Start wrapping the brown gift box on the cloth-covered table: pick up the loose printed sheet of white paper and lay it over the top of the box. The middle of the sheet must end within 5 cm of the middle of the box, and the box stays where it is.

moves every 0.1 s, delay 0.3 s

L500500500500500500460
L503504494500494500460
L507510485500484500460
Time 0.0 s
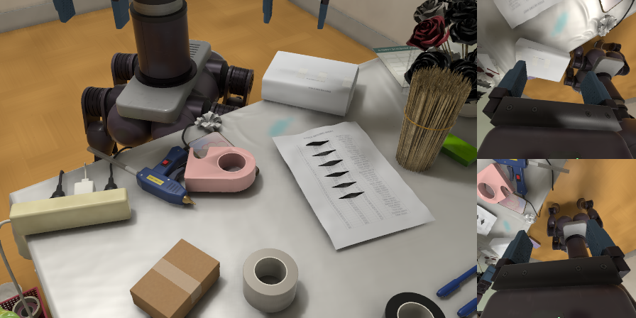C542 R441590443500600501402500522094e356549456 L532599465500600501403500523094e595558524

L511517476500474500500
L513521471500468500460
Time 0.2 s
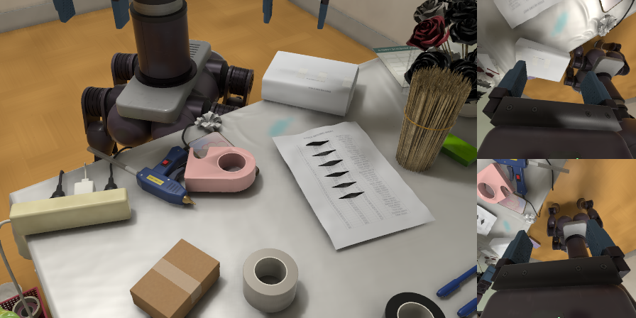C542 R441590444500600501402500522094e356549456 L532599465500600501403500522094e595558524

L515523468499465500462
L516524466499463500500
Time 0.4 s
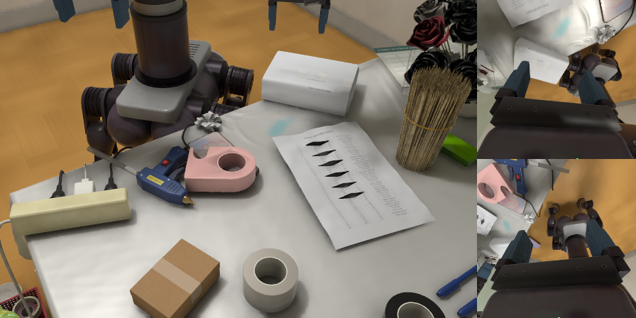C542 R441590444500600501402500522094e356549456 L534602461500600501400500509077e595558523

L516525466499462500500
L516525466500462500500e496488475
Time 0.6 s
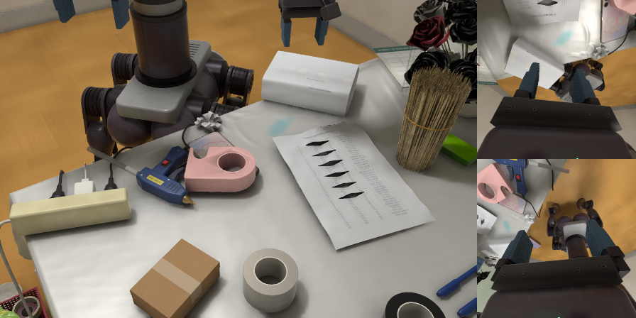C542 R441590443500600501402500522094e356549456 L537607455500600501401500485048e595557520

L516526466500462500500e495485473
L515527467499462500500e493484471
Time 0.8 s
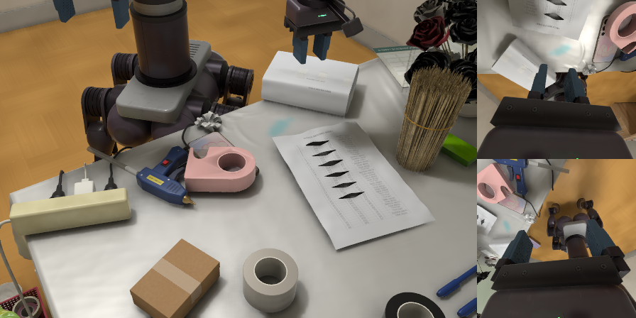C542 R441590444500600501402500522094e356549456 L540612448500600501408500460032e594555516

L513526470499465500500
L511524474499469500500
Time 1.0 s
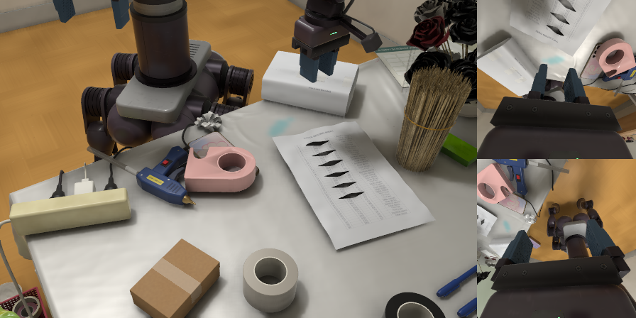C542 R441590443500600501402500522094e356549456 L543617441500600501422501437032e594553511

L511521477499472500500e493492476
Re500498501 L512521480499473500500e497517487
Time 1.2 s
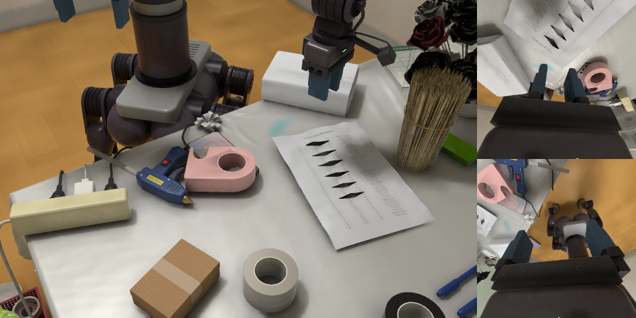C542 R441590444500600501402500522094e356549456 L546623435500600501442501419032e592550504

L511522479499473500500e501540495
L509526480500472501500
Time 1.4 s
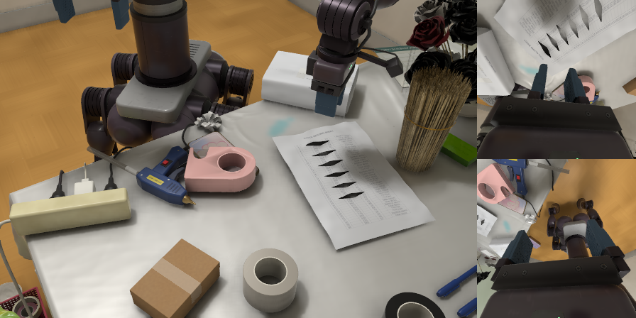C542 R441590443500600501402500522094e356549456 L548627430500600501460501408032e590546498

L509528478500470500500
L510530478499468500500
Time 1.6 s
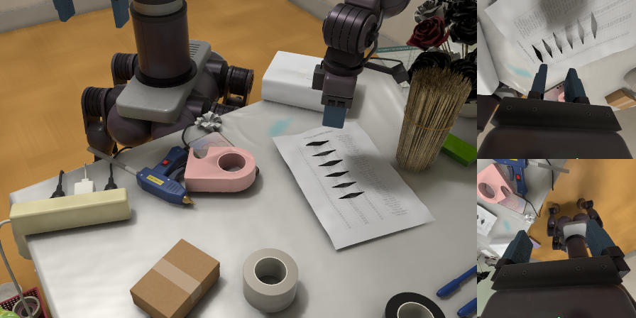C542 R441590444500600501402500522094e356549456 L551631426500600500478500402032e589548495

L509529480499473500500
L508526484500481500500
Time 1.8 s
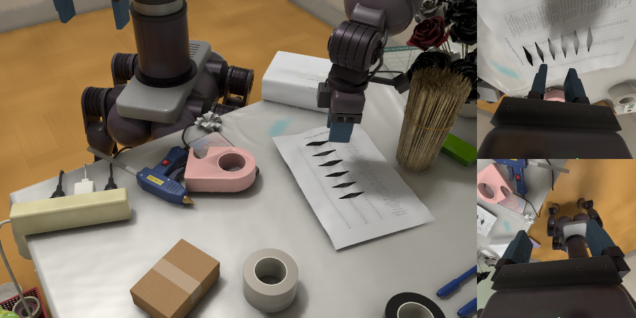C542 R441590443500600501402500522094e356549456 L552637421499600501498501400032e589558494

L504515490500490500500
hold
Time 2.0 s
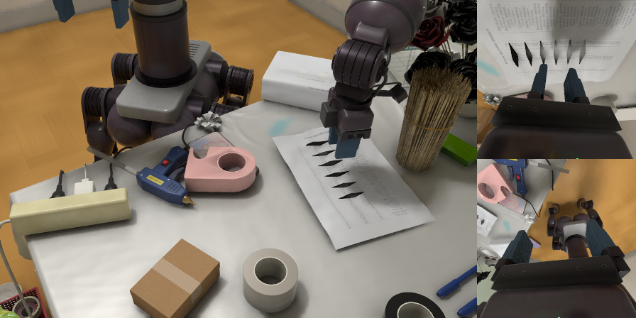C542 R441590444500600501402500522094e356549456 L554643417500600500520500402032e588567492

hold
hold
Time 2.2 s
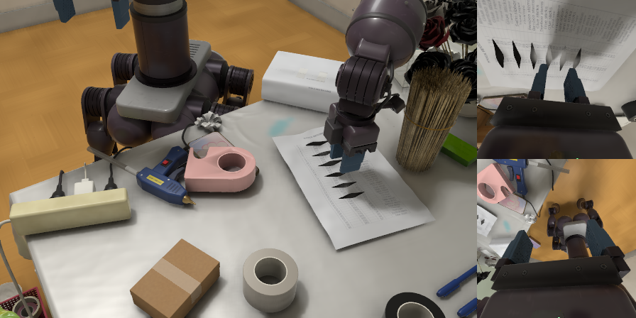C542 R441590443500600501402500522094e356549456 L556648414500600501531501405032e587573490

hold
L500507501
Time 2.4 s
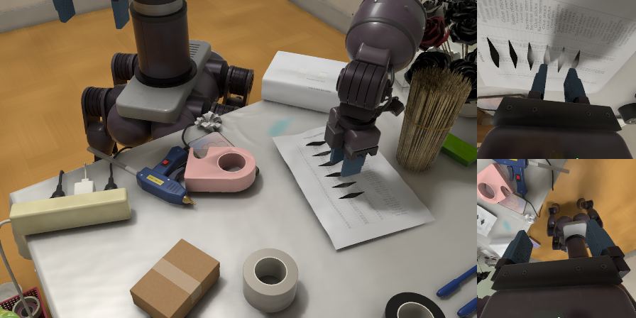C542 R441590443500600501402500522094e356549456 L556648413499600500533501406032e586575490

L501513503
L501520503500501500500
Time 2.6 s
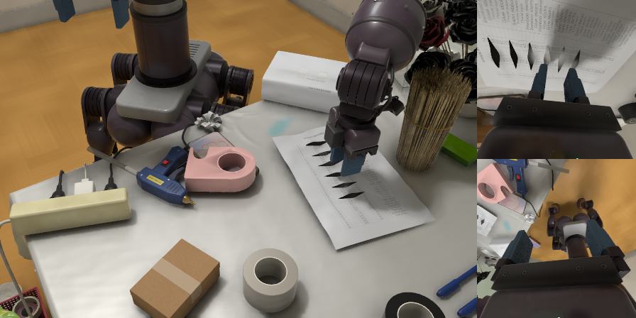C542 R441590443500600501402500522094e356549456 L556648413500600500533500405032e586575490

L500522502
L500521501
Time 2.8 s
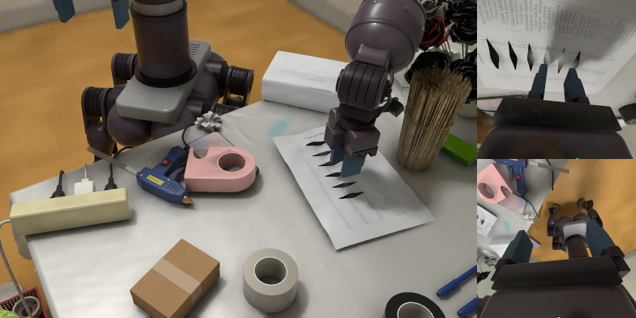C542 R441590443500600501402500522094e356549456 L556650414500600500533500405032e586575490

L500518501
L501514500
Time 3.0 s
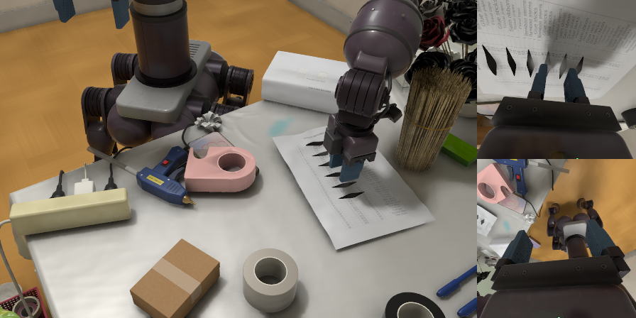C542 R441590443500600501402500522094e356549456 L556654414500600500532500405032e586578490

L500511500
L499506500
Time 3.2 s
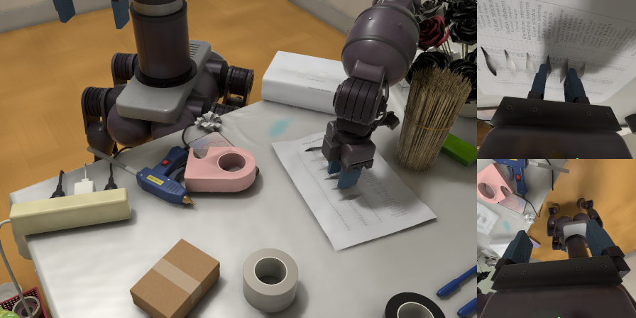C542 R441590443500600501402500522094e356549456 L556658414500600500532500405032e585581490

hold
hold
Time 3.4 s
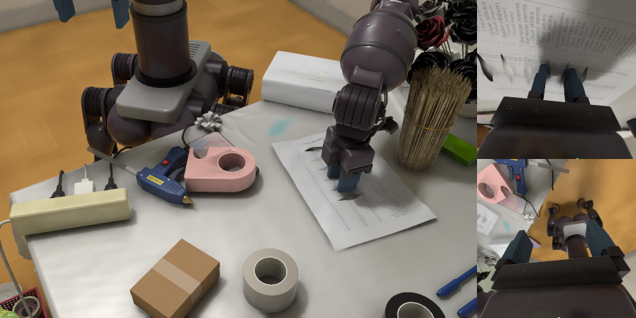C542 R441590444500600501402500522094e356549456 L556660414500600500532500405032e584583490

hold
L500506500499500500500
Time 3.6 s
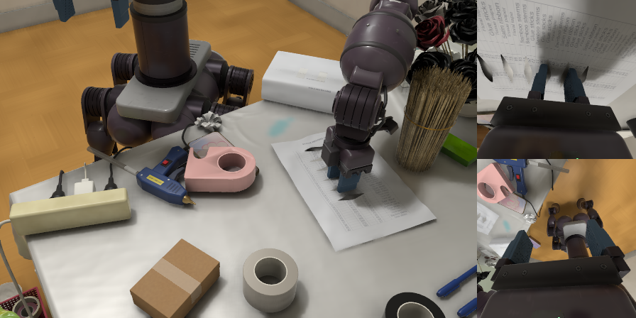C542 R441590444500600501402500522094e356549456 L556660415500600500532500405032e584583490

L500507500499500500490
L500507500499500500490
L500508500499500500490
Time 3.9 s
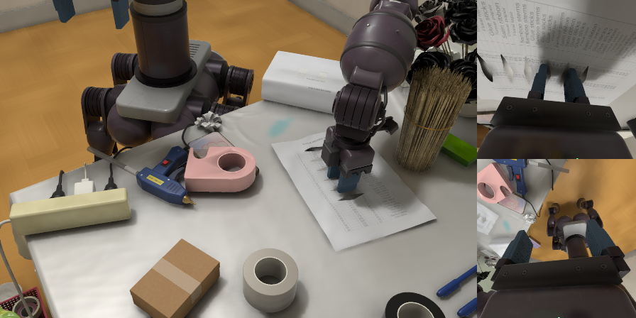C542 R441590444500600501402500522094e356549456 L556660414500600500532501405032e584583490

hold
L500509500499500500490
L500509499499500500490
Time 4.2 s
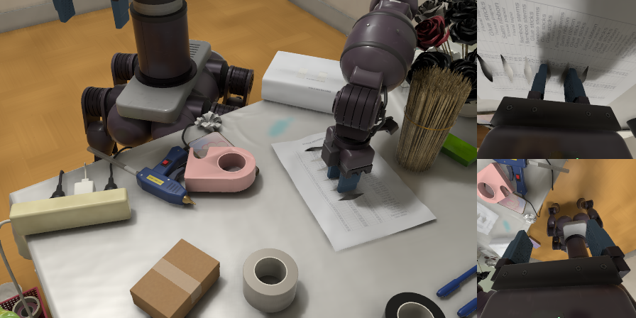C542 R441590444500600501402500522094e356549456 L556660414500600500532501405032e584583490

L500510499499500500490
L500510499499500500490
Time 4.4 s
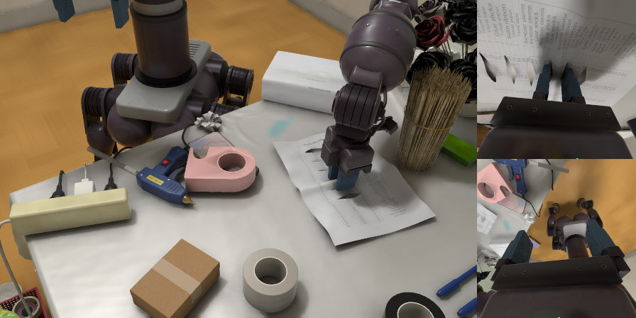C542 R441590444500600501402500522094e356549456 L556660415500600501531501405023e584583490

L501508499499500500490
L501503499499500500493
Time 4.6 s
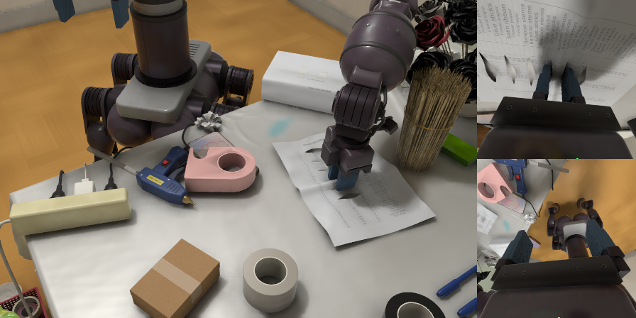C542 R441590444500600501402500522094e356549456 L556660415500600501531501405023e584583490

L501496499499500500493
L500486499499500500493
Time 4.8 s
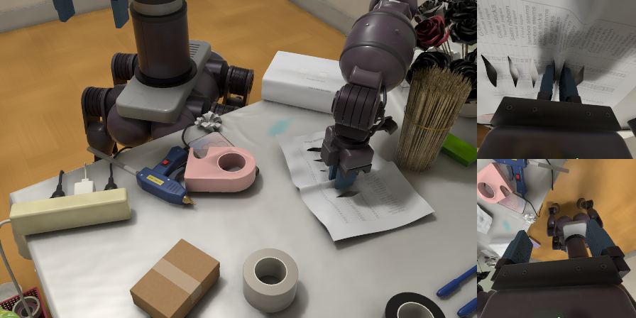C542 R441590444500600501402500522094e356549456 L556660415500600501531501405014e584584490

L500474499
L500466501500500500495
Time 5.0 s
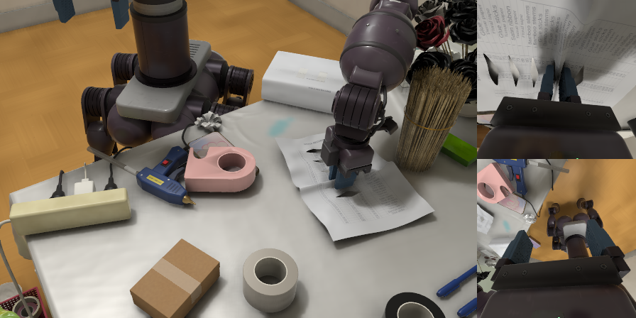C542 R441590443500600501402500522094e356549456 L556660415500600501531501405013e584583490

L500460500
L499453500e506464500
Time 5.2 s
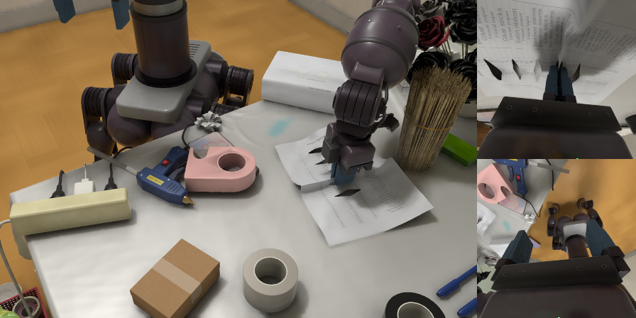C542 R441590443500600501402500522094e356549456 L556657414500600500531500405003e585582491

L496450497e504463497
L492453494
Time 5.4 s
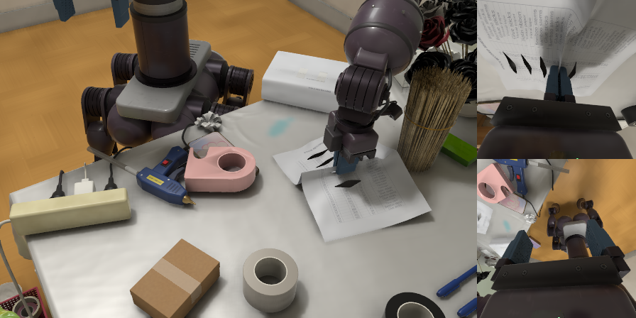C542 R441589444500600501402500522094e356549456 L556650415500600499531500405002e586577491

L488463492
L486470489
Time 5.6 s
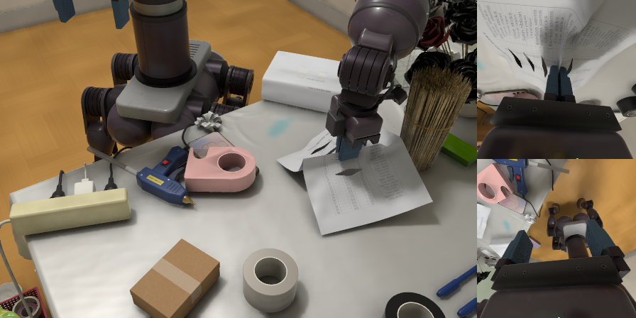C542 R441590443500600501402500522094e356549456 L556640414500600499531500405002e587570491

L488479491
L494491495
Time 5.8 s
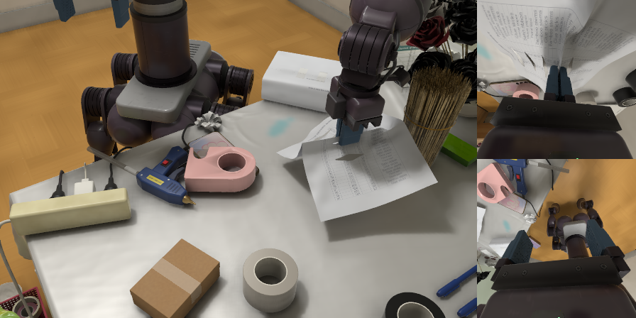C542 R441590444500600501402500522094e356549456 L554630413500600500531500405002e588563490

hold
hold
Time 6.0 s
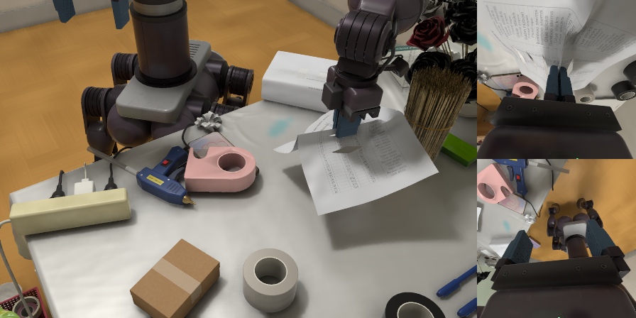C542 R441590443500600501402500522094e356549456 L551625411500600500531500405002e587561489

hold
hold
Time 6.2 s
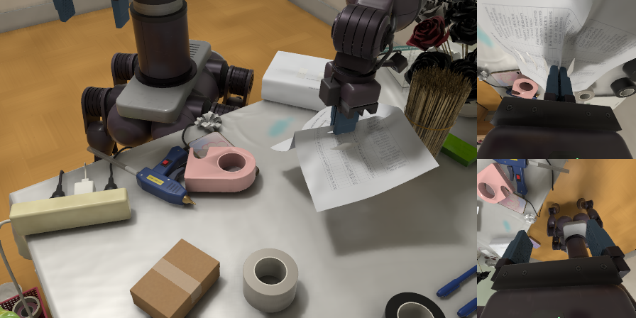C542 R441590444500600501402500522094e356549456 L550623410500600500531500405002e587561487

hold
hold
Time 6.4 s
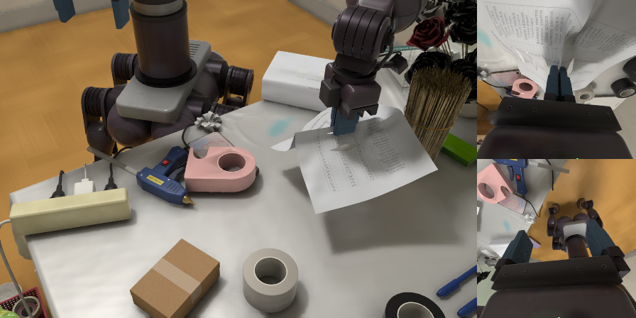C542 R441590443500600501402500522094e356549456 L550624410500600500531500405002e587561487

hold
hold
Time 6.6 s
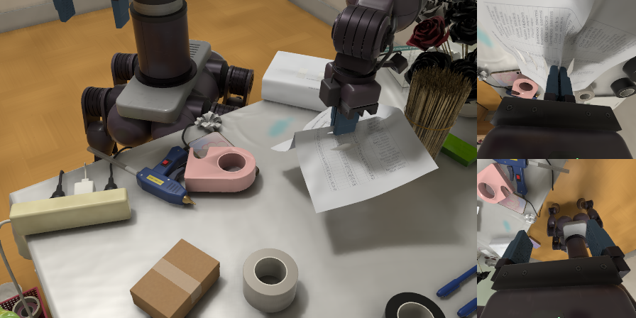C542 R441590444500600501402500522094e356549456 L550623410500600500531500405002e587561487

hold
L490500492
L479500484
L470500477
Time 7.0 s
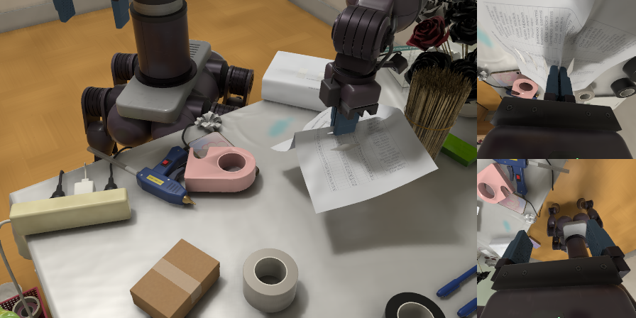C542 R441590443500600501402500522094e356549456 L550624410500600500531500405002e587561487

L467500473
L462499470
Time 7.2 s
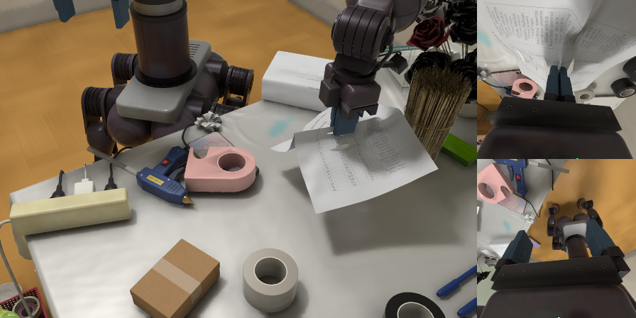C542 R441590444500600501402500522094e356549456 L549623409500600500531500405002e586562486

L458499467
L456500466
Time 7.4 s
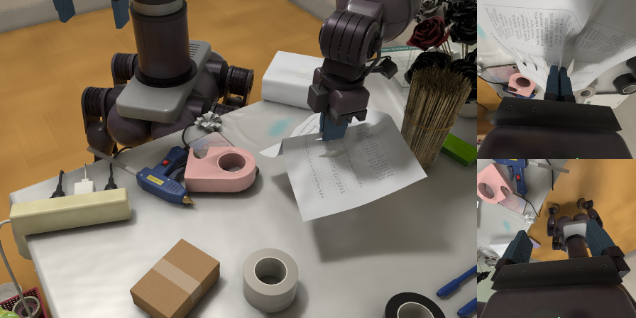C542 R441590443500600501402500522094e356549456 L543624405500600500531500405002e583568481

L456500466500499500500
L456500466
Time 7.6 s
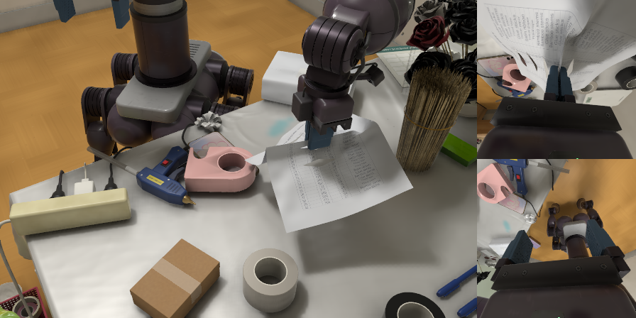C542 R441590444500600501402500522094e356549456 L536623399500600500531500405002e578574474

L456499466
L457499466
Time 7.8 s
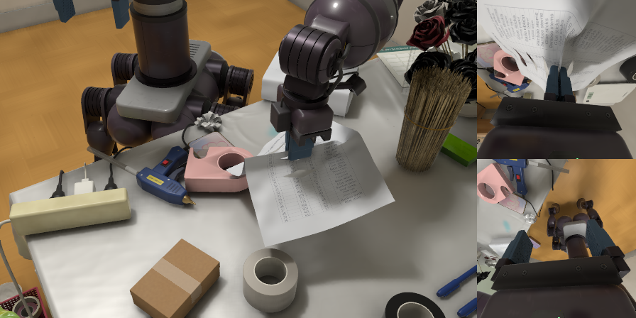C542 R441590443500600501402500522094e356549456 L527623392500600500531500405002e572579466

L457499466
L457500466
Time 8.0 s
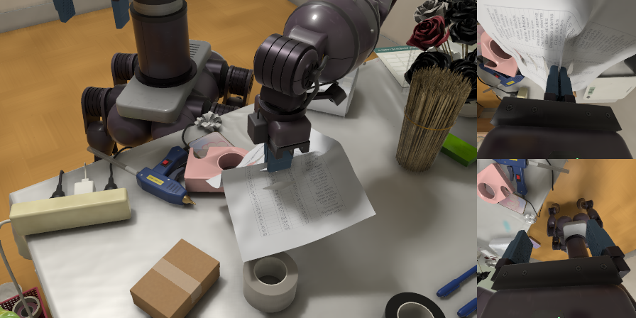C542 R441590443500600501402500522094e356549456 L518623385500600501532501405002e563583458

L456500466
L457501466
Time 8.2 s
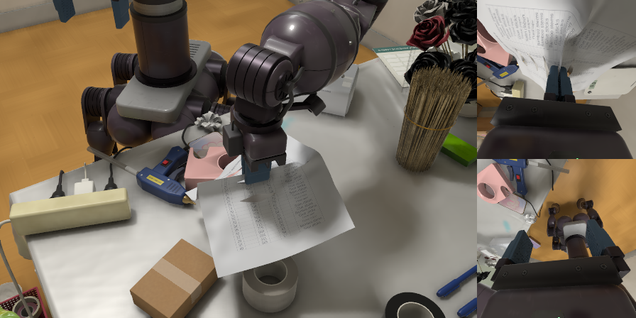C542 R441590443500600501402500522094e356549456 L509623378500600501532501405002e555585451

L458505466
L463517470
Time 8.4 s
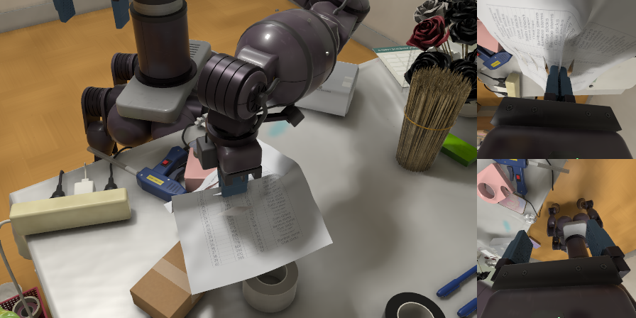C542 R441590443500600501402500522094e356549456 L500623371500600501532501405002e545585445

L469530475
L481541484e464505494
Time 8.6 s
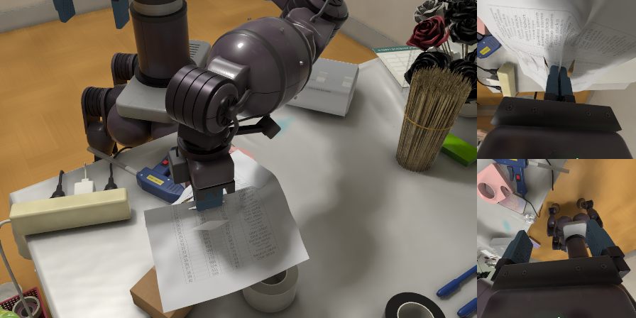C542 R441590443500600501402500522094e356549456 L491623364500600501532501405002e534585439

L491544492
L499541498
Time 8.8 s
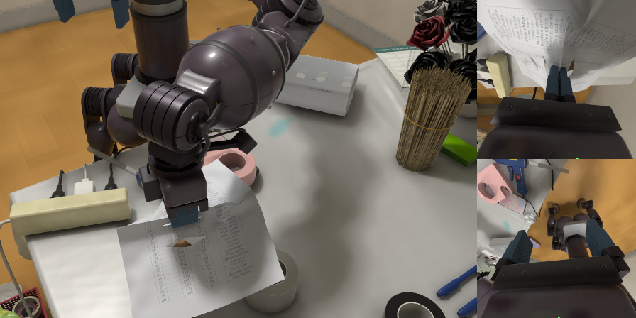C542 R441590443500600501402500522094e356549456 L483625358500600501532501405002e523584434

L501535500
L501527500
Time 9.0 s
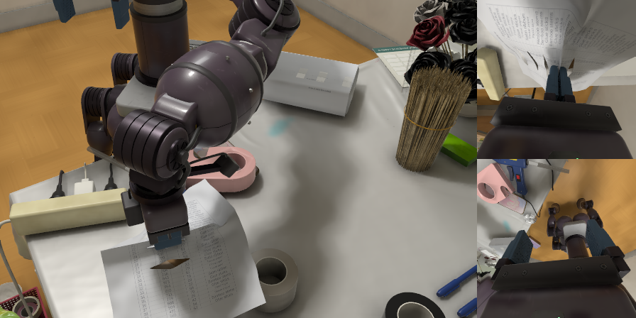C542 R441590443500600501402500522094e356549456 L478633354500600501532501405002e514585433

L501520500
L501511500
